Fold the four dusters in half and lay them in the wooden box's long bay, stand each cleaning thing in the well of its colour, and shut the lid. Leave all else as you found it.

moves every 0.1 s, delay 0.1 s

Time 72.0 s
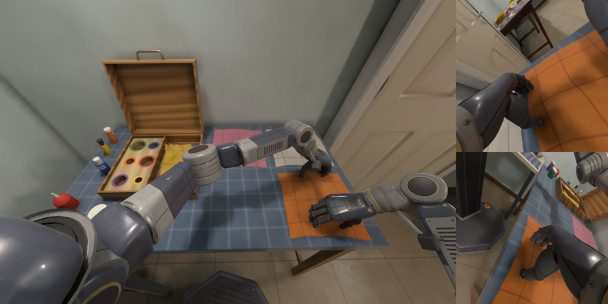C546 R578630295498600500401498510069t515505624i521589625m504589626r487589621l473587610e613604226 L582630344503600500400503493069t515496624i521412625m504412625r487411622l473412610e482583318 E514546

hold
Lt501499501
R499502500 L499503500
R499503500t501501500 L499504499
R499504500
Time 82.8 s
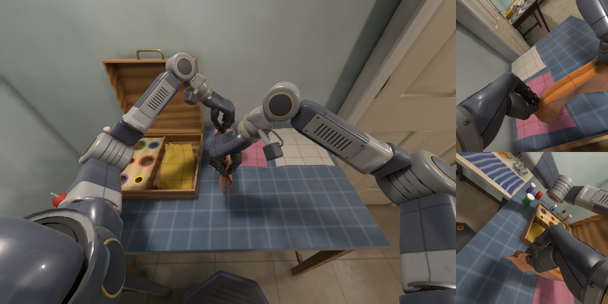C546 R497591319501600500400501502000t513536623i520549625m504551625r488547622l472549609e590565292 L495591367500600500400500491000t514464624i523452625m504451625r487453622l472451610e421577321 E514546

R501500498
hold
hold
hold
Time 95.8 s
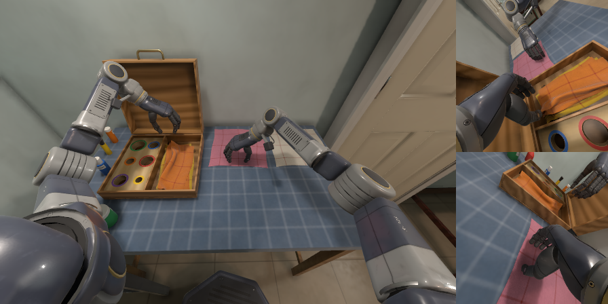C546 R510629363498600500400498506051t514514624i521580626m504580625r487581622l472583609e574581296 L439601378500600500400500491041t515481625i521425625m504425625r487424621l473423610e403577309 E514546

Rt501499500
R501506499
hold
Rt501500501
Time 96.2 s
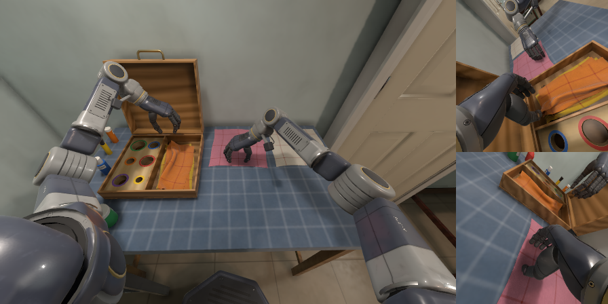C546 R510630363497600500400497506052t515513624i521580626m504580625r487581622l472583609e573581297 L439601378500600500400500491041t515481625i521425625m504425625r487424621l473423610e403577309 E514546

R501505498t501504501i500496500m500496500r500495500l500497500
Rt500512501i500488500m500488500r500488500l500489500
R502505498i500488500m500488500r500488500l500489500
R501505498t500508500i500487500m500487500r500487500l500489500
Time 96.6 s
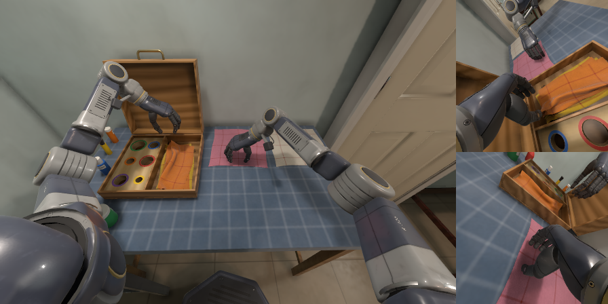C546 R511629363498600500400498506040t515516625i521570626m504571626r487571622l472573609e573580297 L439601378500600500400500491041t515481625i521425625m504425625r487424621l473423610e403577309 E514546

Rt501506498i500496499m500498499r500493500l500493500
Rt502520495i500491497m500496498r500494499l500493500
Rt501505499i500498499m500499499r500496499l500494500
Rt501520496i500492498m500494499r500496500l500495500
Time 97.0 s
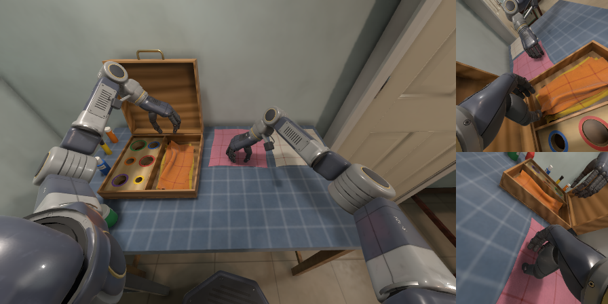C546 R511630363498600500400498507029t515519624i521561624m504565624r487562621l472564610e573580297 L438601378500600500400500491041t515481625i521425625m504425625r487424621l473423610e403577309 E514546

Rt503531491i500487496m501492498
Rt504540486i499483494m501491497
Rt500499501i500506502m500502501
Rt500500502i500500501m500499501r500496500l500496500
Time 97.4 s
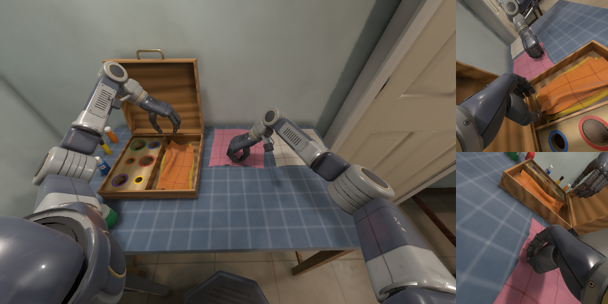C546 R511631363497600500400497506000t516542619i520552621m505557622r487559622l472561610e573581296 L439601378500600500400500491041t515481625i521425625m504425625r487424621l473423610e403577309 E514546

Rt499489506i501509504m499505503r500503500l500502500
R501503498t500499502i500504502m500502502r500499500l501498500
R500505498t501511497i500497499m500498500r500498500l501498500
R501506499t502515495i500493498m500496499r500496500l500496500
